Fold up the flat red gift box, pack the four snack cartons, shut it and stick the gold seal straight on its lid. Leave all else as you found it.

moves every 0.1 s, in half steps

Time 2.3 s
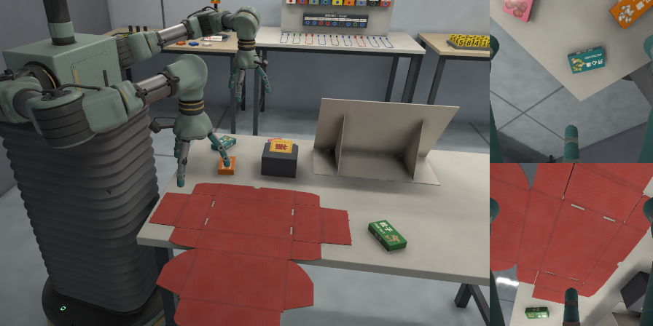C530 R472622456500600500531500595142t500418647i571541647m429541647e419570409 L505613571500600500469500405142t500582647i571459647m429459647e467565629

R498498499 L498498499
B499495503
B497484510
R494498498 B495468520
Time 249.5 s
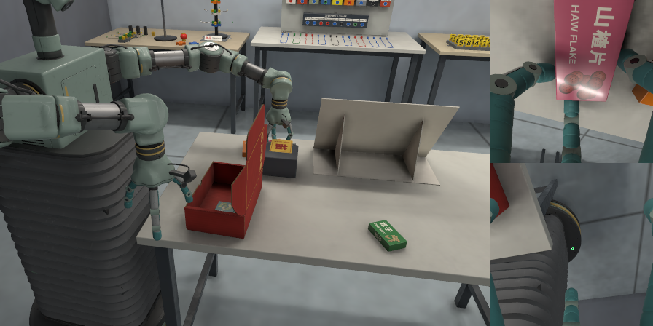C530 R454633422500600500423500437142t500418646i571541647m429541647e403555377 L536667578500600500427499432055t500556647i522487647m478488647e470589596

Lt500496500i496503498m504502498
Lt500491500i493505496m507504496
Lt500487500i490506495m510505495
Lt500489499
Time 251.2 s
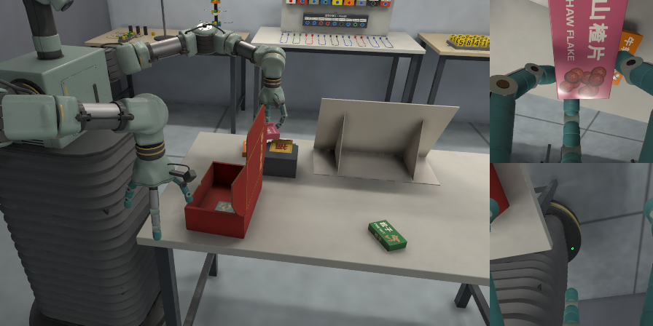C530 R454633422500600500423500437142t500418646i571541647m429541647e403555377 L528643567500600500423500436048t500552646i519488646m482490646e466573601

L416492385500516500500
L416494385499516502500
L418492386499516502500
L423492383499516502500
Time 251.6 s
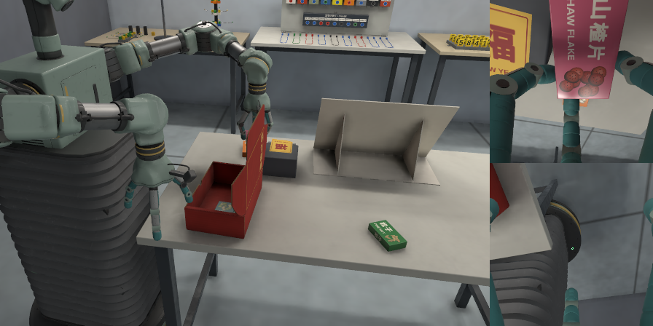C530 R454633422500600500423500437142t500418646i571541647m429541647e403555377 L512642545500600500417500444048t500552646i520488646m482490646e468571598

L433494381500516500500m508501497
L444496379500516500500
L457496378498514499500
L467496380497514501500
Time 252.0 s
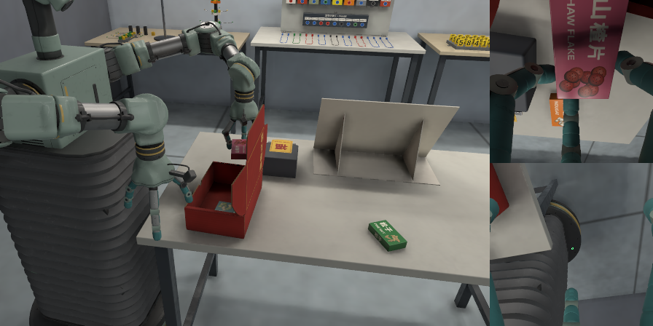C530 R454633422500600500423500437142t500418646i571541647m429541647e403555377 L502642525500600501412501452048t500552646i520488646m483489646e472570587

L472496380497514501500
L476498380499514502500
L476498380500514500500
L476498380500514500500m507501498
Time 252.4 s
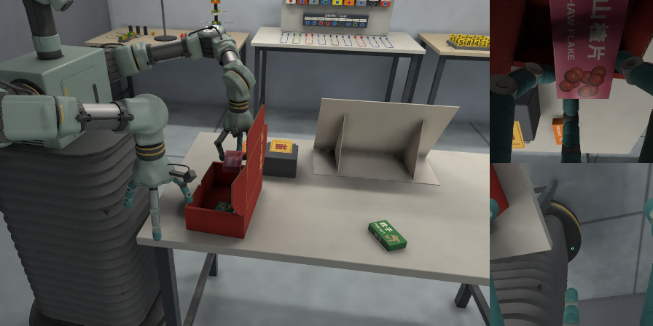C530 R454633422500600500423500437142t500418646i571541647m429541647e403555377 L498642504500600500409500459048t500552646i520488646m483489646e476570570

L476496380498514499500
L476496380498514499500
L477498382498514499500
L477508389498514499500
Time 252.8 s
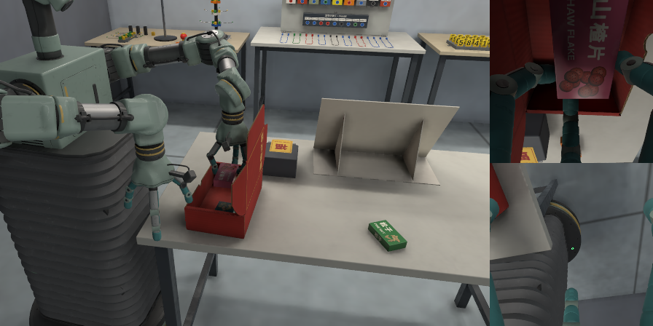C530 R454633422500600500423500437142t500418646i571541647m429541647e403555377 L495642484500600500406500467048t500552646i520488646m483489646e477570551

L481522401498512499500
L485546431
L491566464500504500500
L498576490m506502498
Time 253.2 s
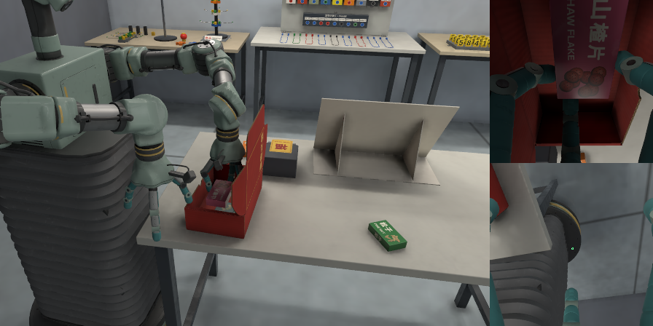C530 R454633421500600500423500437142t500418646i571541647m429541647e403555377 L492648470500600500404500472048t500552646i520488646m483489646e476575537

L497574501
L498558504
L497540503
L497520501
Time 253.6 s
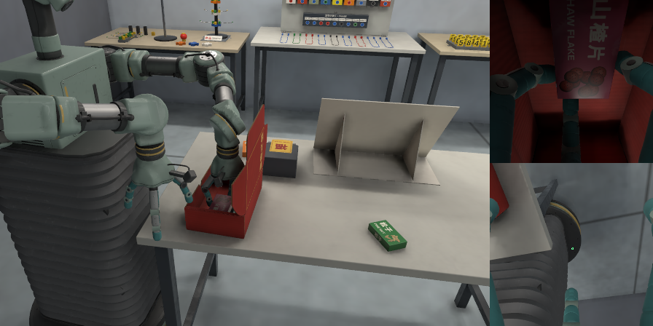C530 R454633422500600500423500437142t500418646i571541647m429541647e403555377 L492659470499600501404500472048t500552646i520488646m483489646e476582536

hold
hold
L498498504
hold
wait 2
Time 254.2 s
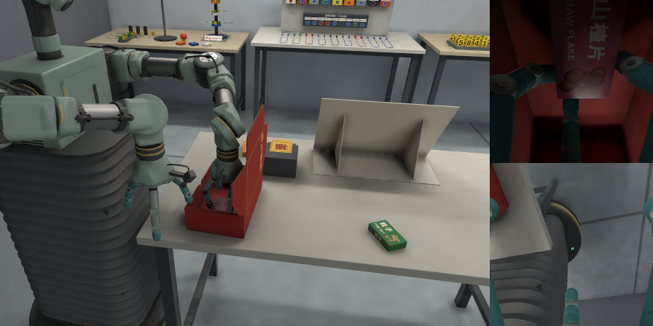C530 R454633422500600500423500437142t500418646i571541647m429541647e403555377 L492661470500600500404500472048t500552646i520488646m483489646e476583536

hold
L498496504
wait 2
L500496506
L501494507
L505494513
L508496516
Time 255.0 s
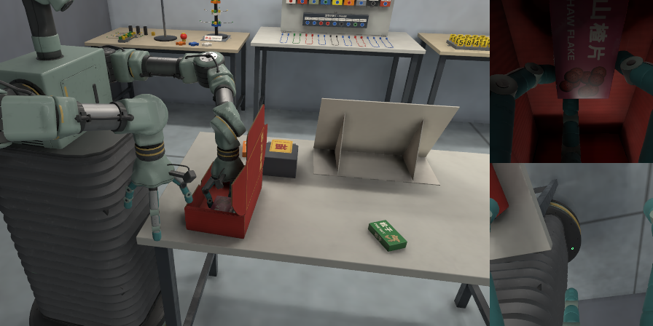C530 R454633422500600500423500437142t500418646i571541647m429541647e403555377 L492661470500600500404500472048t500552646i520488646m483489646e476583537

L508498516
L504500510
hold
hold
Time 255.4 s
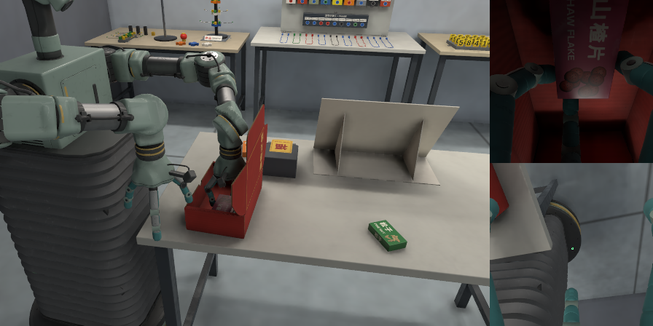C530 R454633422500600500423500437142t500418646i571541647m429541647e403555377 L494661472500600500404500472048t500552646i520488646m483489646e476583538

hold
Lt500494500i492506497m504501499
Lt500498500i497502499m501501500
Lt500501500i501500500m499500500
Lt500502500i502499500m498499500
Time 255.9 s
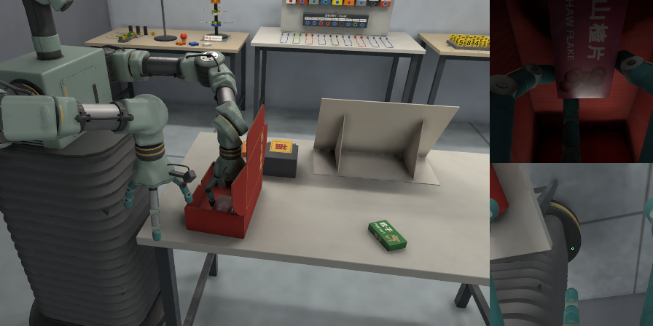C530 R454633422500600500423500437142t500418646i571541647m429541647e403555377 L494661472500600500404500472050t500553646i521487647m481489647e476583538

Lt500503500i503499500m497498500
Lt500504500i504498500m496497500
Lt500511500i518491500m483490500
Lt500517500i527485500m471484500
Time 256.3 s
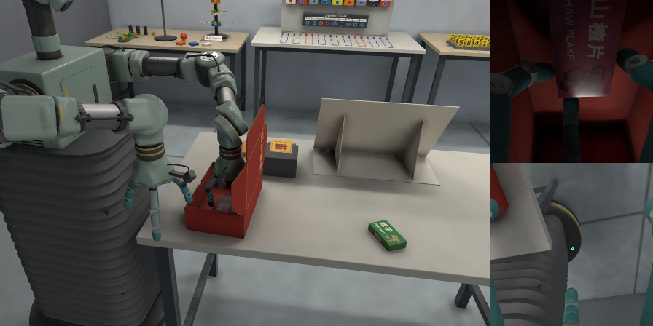C530 R454633422500600500423500437142t500418646i571541647m429541647e403555377 L494661472500600500404500472062t500558647i526484647m476486647e476583538

Lt500512500
Lt500503500
Lt500496500i508496499m493496499
Lt500494500i505497499
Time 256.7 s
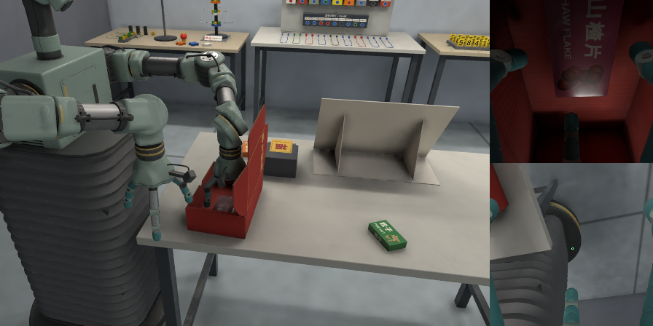C530 R454633422500600500423500437142t500418646i571541647m429541647e403555377 L494661472500600500404500472105t500568647i549472647m451472647e476583538

Lt500493500
Lt500493500
Lt500494500
L499494502
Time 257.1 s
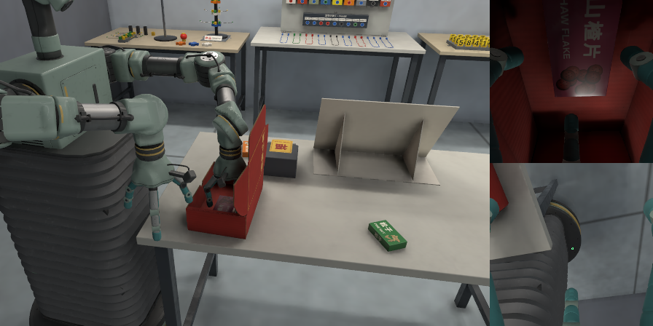C530 R454633422500600500423500437142t500418646i571541647m429541647e403555377 L494661472500600500404500472102t500560647i552470646m450471646e476583538

L499486502
L497462501
L497438503i500499500
L498416504i499500500
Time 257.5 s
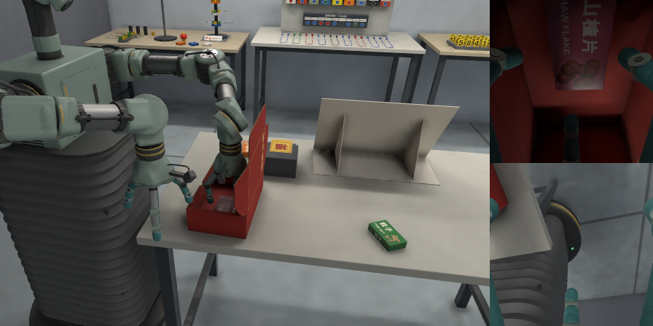C530 R454633422500600500423500437142t500418646i571541647m429541647e403555377 L494656472500600500404500472102t500558647i552470646m450471646e476580538

L500408511500498500500i498501500
L504424538500486500500
L510450576500472500500
L515480606500460500500
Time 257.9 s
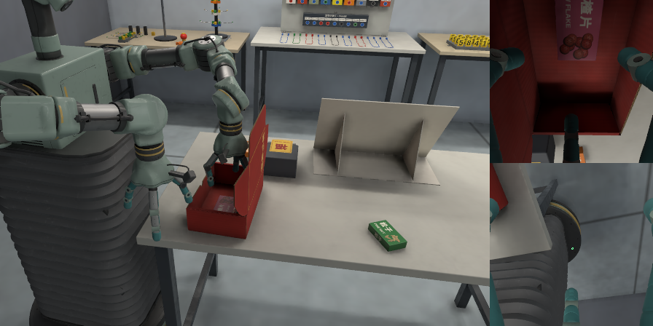C530 R454633421500600500423500437142t500418646i571541647m429541647e403555377 L494644477500600500406500466100t500558647i550471646m450471646e476571544

L517498622500454500500e509508610
L518508624500452500500
L518512624500452500500
L516512624500452500500
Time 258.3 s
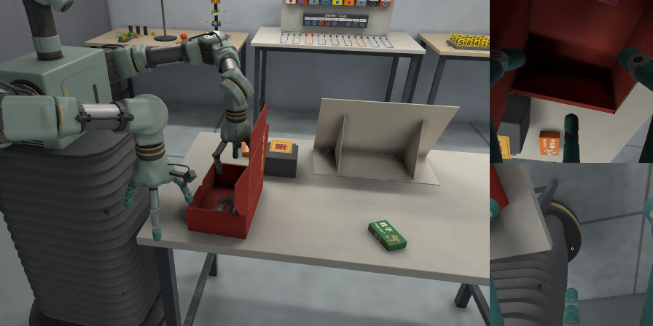C530 R454633422500600500423500437142t500418646i571541647m429541647e403556377 L498644497500600500418500442100t500558647i550471646m450471646e477572563

L516512624500452500500
L518512624500450500500
L518512624500450500500
L518512624500452500500
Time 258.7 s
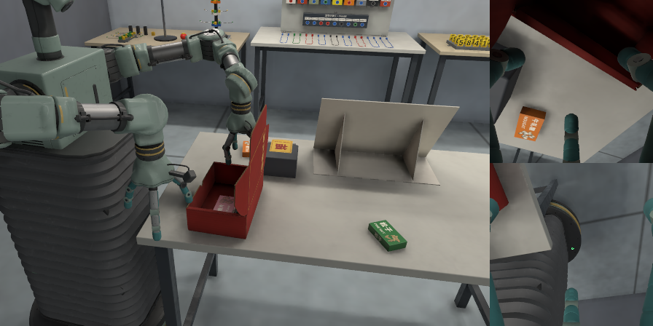C530 R454633422500600500423500437142t500418646i571541647m429541647e403556377 L501647517500600500438500421100t500558647i550471646m450471646e474574582

L516510624502452501500
L518510624502452501500
L516510624500452500500
L516512624500452500500
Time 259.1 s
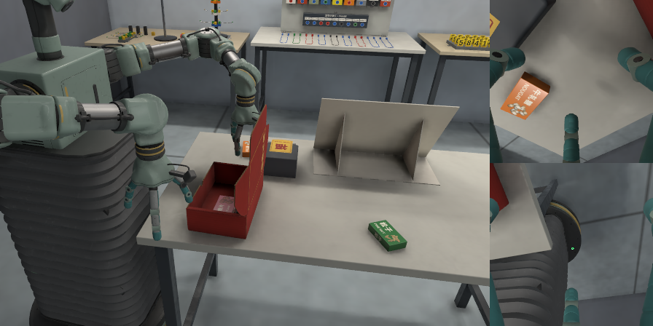C530 R454633422500600500423500437142t500418646i571541647m429541647e403556377 L505649538500600500462500407100t500558647i550471646m450471646e469576598

L516512624500452500500
L518510622500452500500
L517510615500454500500
L511506583500468500500
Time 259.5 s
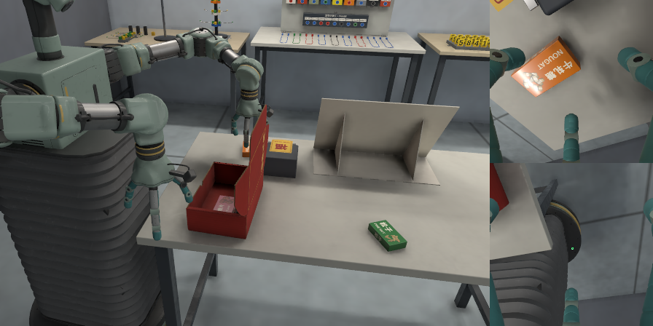C530 R454633422500600500423500437142t500418646i571541647m429541647e403556377 L508651556500600499486499401100t500558647i550471646m450471646e461579611

hold
hold
L497496501503498499500
L498496499
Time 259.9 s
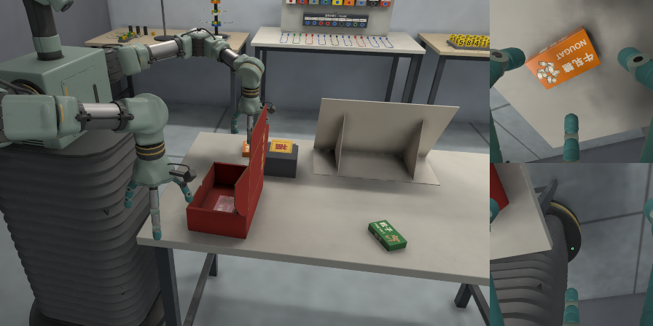C530 R454633422500600500423500437142t500418646i571541647m429541647e403556377 L509652564500600499497499400100t500558647i550471646m450471646e459580613

hold
hold
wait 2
L497498497
hold
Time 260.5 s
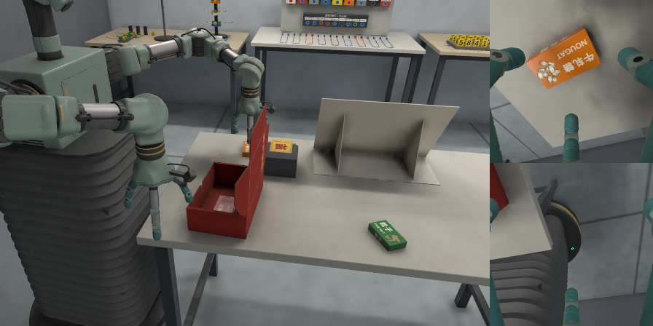C530 R454633422500600500423500437142t500418646i571541647m429541647e403556377 L509652564500600500497500400100t500558647i550471646m450471646e459579613

hold
hold
L498496499
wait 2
L498522499
L498548499
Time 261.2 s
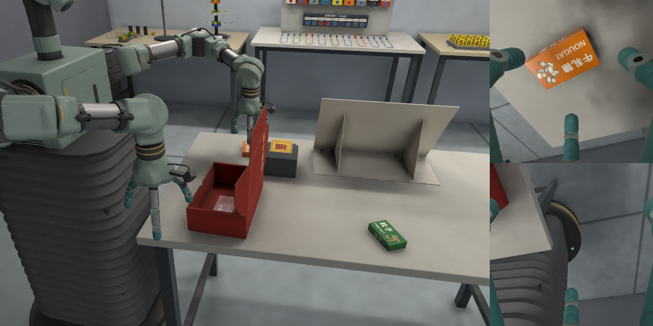C530 R454633422500600500423500437142t500418646i571541647m429541647e403556377 L509652564500600500497500400100t500558647i550471646m450471646e460580613

L498566499
L500564500
L498554499
L497544501
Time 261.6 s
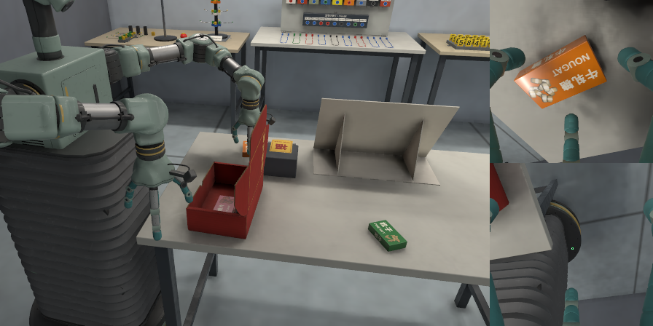C530 R454633422500600500423500437142t500418646i571541647m429541647e403556377 L509662564500600500497500400100t500558647i550471646m450471646e461585612

L497528501
hold
L498502499
hold
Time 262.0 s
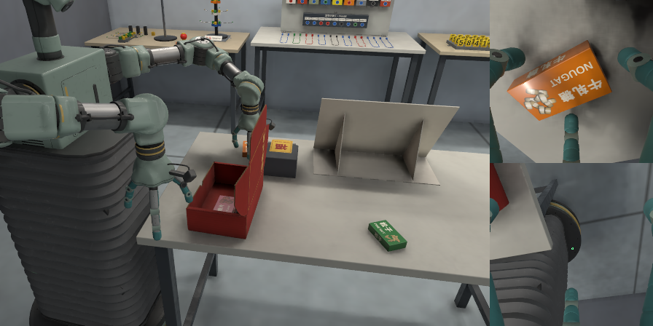C530 R454633422500600500423500437142t500418646i571541647m429541647e403556377 L509667564500600500497500400100t500558647i550471646m450471646e461587612

hold
Lt500495500i495503500m505503500
hold
Li495503500
Lt500498500i495503500m505503500
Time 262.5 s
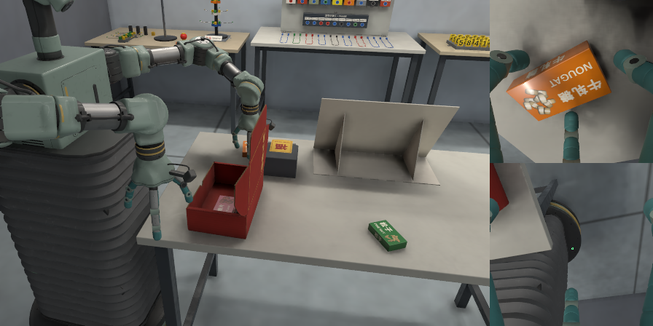C530 R454633422500600500423500437142t500418646i571541647m429541647e403556377 L509667564500600500497500400092t500554647i546473646m454473646e461587612

Li495503500m505503500
Lt500498500i495503500
Lt500496500i496503500m504502500
Lt500495500i496503500m504502500
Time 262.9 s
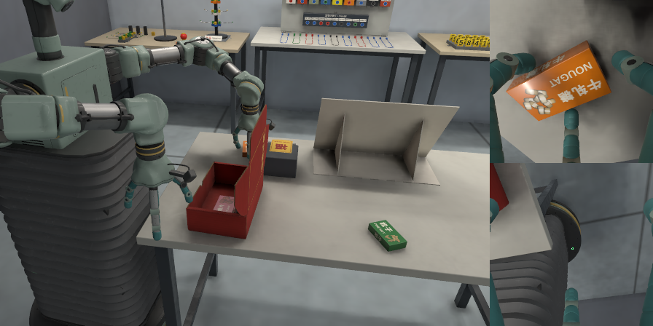C530 R454633422500600500423500437142t500418646i571541647m429541647e403556377 L509667564500600500497500400083t500552647i541476646m459476646e461587612

Lt500495500i496502500m504502500
Lt500495500i496502500m504502500
Lt500495500i496502500m504502500
Lt500495500i496502500m504502500
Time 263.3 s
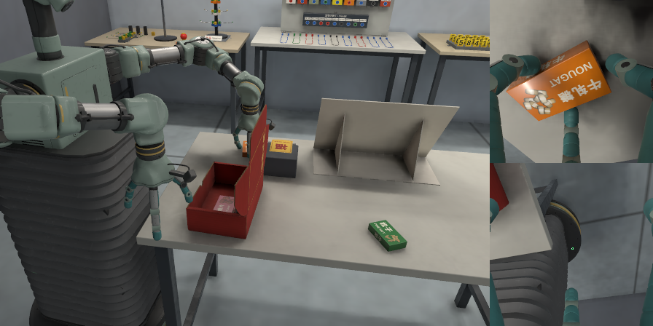C530 R454633422500600500423500437142t500418646i571541647m429541647e403556377 L509667564500600500497500400071t500546647i537479646m463479646e461587612

Lt500495500i496502500m504503500
Lt500495500i496502500m504503500
Lt500495500i500500501m500500501
Lt500499500i498501500m502501500
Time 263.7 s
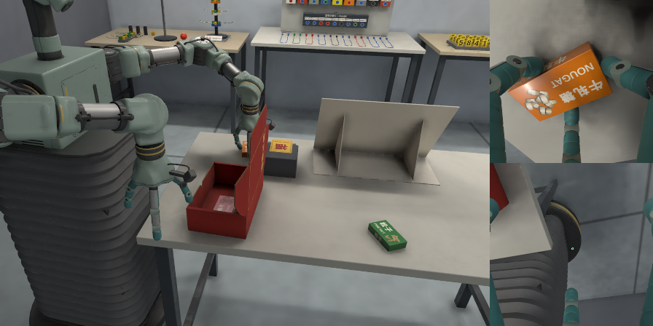C530 R454633422500600500423500437142t500418646i571541647m429541647e403556377 L509667564500600500497500400064t500541647i534480647m465481647e461587612

Lt500496499i493504498m507503498
Lt500493498i489506497m511506497
Lt500492498i488507497m512507497
Li489506497m511506497
hold
Li489504497
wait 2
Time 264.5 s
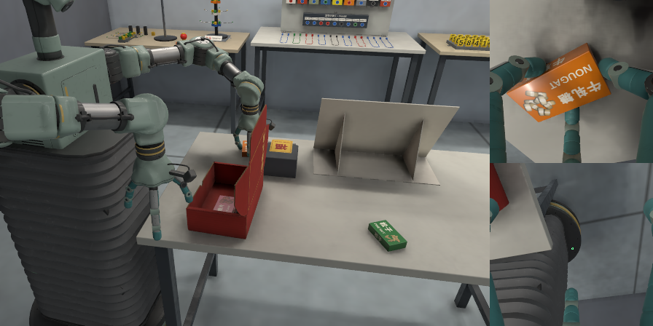C530 R454633422500600500423500437142t500418646i571541647m429541647e403556377 L509668564500600500497500400060t500538646i533482646m467482646e461587612

L498458499
L498420499
L498386495500498500500
L495380487500494500500
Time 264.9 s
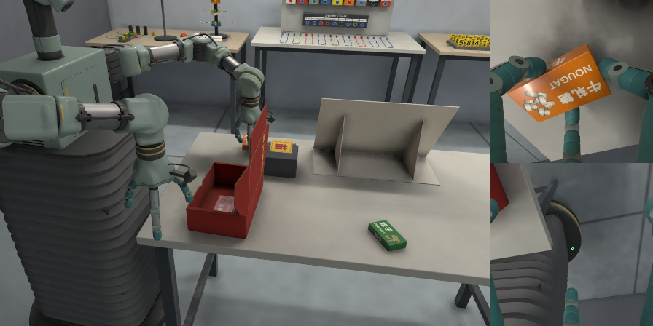C530 R454633422500600500423500437142t500418646i571541647m429541647e403556377 L509658564500600500498500400060t500538646i533482646m467482646e460583613

L490388461500478500500
L486404429500462500500
L481424399500446500500
L479442379500436500500
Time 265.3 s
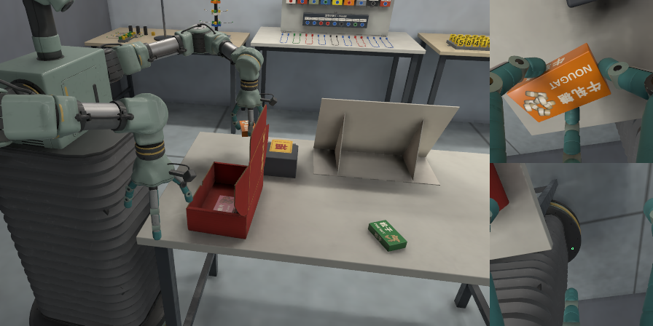C530 R454633422500600500423500437142t500418646i571541647m429541647e403556377 L507641554500600500515500401060t500538646i532482646m467482646e462575609

L477452369500430500500
L475460366500428500500
L475472368500426500500
L475486373500428500500
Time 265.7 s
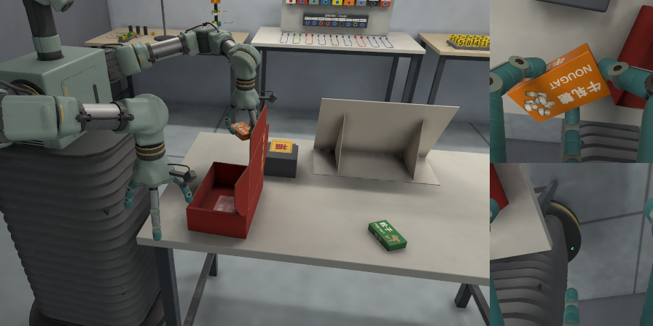C530 R454633422500600500423500437142t500418646i571541647m429541647e403556377 L504634532500600500554500416060t500538646i532482646m467482646e470572594

L478502376500430500500
L479516379498434499500i490504498m512504498
L478524380498434499500
L477530384498436499500
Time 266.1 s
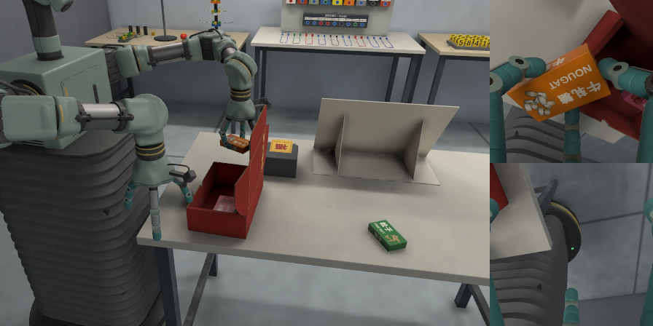C530 R454633422500600500423500437142t500418646i571541647m429541647e403556377 L500636511500600500582500443060t500538646i533482646m467482647e476575577

L479534389498438499500
L479540398500442500500
L485556422500456500500
L490570452500472500500
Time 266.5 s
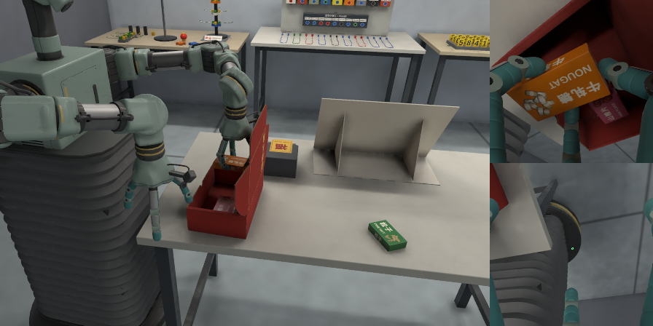C530 R454633422500600500423500437142t500418646i571541647m429541647e403556377 L497643493500600501596500473060t500538646i533482646m467481647e478581561

L495582481
L497584497498496499500
L499582502
L498574504
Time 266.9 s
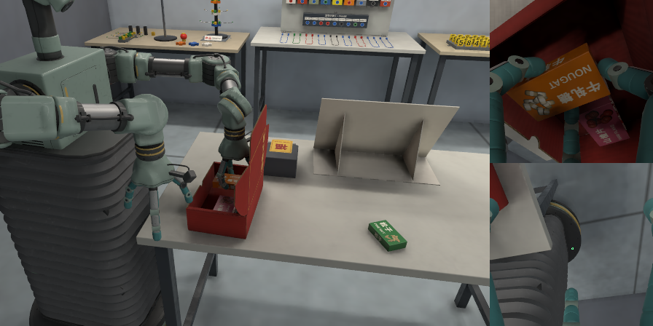C530 R454633422500600500423500437142t500418646i571541647m429541647e403556377 L496656491500600501598500479060t500538646i533482646m467481647e479591559

L498558504
L497540501i488504498m511505497
L497520501
hold
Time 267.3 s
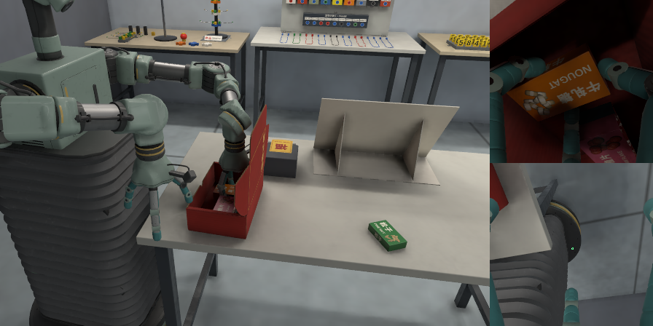C530 R454633422500600500423500437142t500418646i571541647m429541647e403556377 L496666491500600500598500479060t500538646i533482647m467482647e478597558

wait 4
L498498504
hold
hold
L498496504
hold
hold
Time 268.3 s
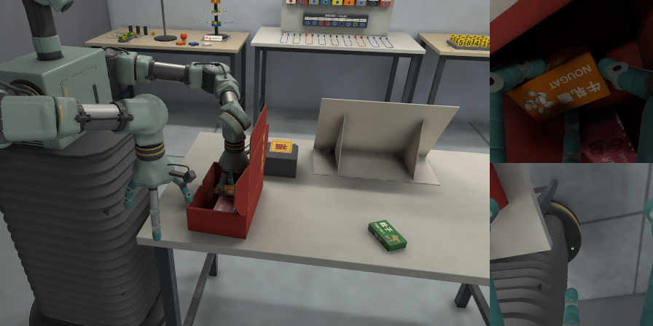C530 R454633422500600500423500437142t500418646i571541647m429541647e403556377 L496666491500600500598500479059t500538646i532481647m467482647e478597559

R459502483500512500500t500510500i493496500m507496500 Lt500497500i494502499m506502499
R418508462500522500500t500513500i490494500m510494500 Lt500501500i499500500m500501500
R387512444500532500500t500512500i490494500m510494500e391550435 Lt500502500i501499500m499499500
R376512438501534498500t500508500i491495500m509495500 Lt500503500i502499500m498499500
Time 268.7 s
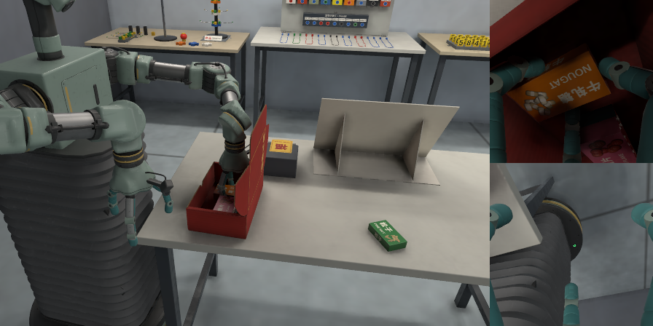C530 R441635415500600500415500447123t500431647i561535647m440535647e392559371 L496666491500600500598500479063t500540646i534481647m465481647e478597559

R378514439500536500500t500506500i490494500m509494500 L497494501t500503500i503498500m497498500
R385514443500534500500t500505500i491494500m509495500e371574457 L499488502t500508500i508495500m493495500
R420510463499524502500t500505500i497498500m503498500e411556474 L498462504t500515500i514491499m487491499
R458502482t500506500i497498500m503498500e455534488 L500436504t500515500i514492499m487491499
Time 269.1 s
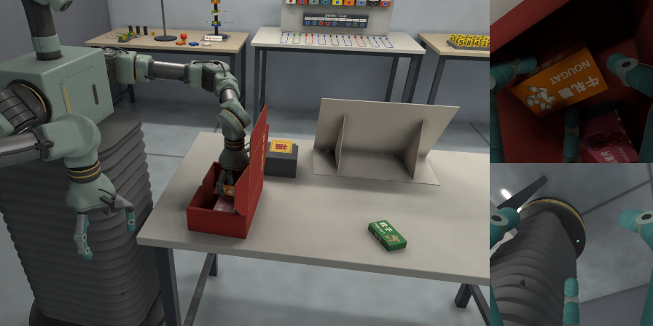C530 R424637406501600501407501462106t500438647i552530647m448530647e370571363 L496663491500600500598500479084t500550646i543475647m457475647e478596559

Rt500501501i493496500m507496500 L499410502t500511500
Rt500499500i498499500m502499500 L500398506t500507500i505497500m495497500
Rt500502500 L488396523500502500500
Rt500509500i491495500m509495500 L476406548500504500500t500503500
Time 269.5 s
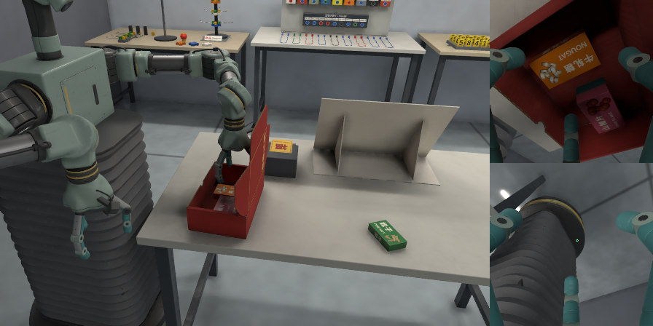C530 R423637406500600500407500463100t500439647i549528647m451528647e369572362 L496649492500600500598500479101t500559646i550471646m450471646e479585560

Rt500503500i501501500m499501500 L455432581500508500500t500500501
L445460607499510502500t500499500
L436480623499512502500t500498500
L436488627499512502500
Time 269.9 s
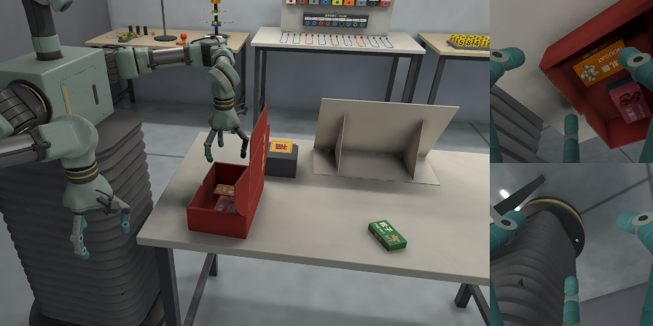C530 R423637406500600500407500463098t500442647i549528647m451529647e369572362 L488640507500600500596500474101t500559647i550471647m449471646e476580577

L434488627502512501500
L434488627502512501500
L434488628502512501500
L434488628500512500500
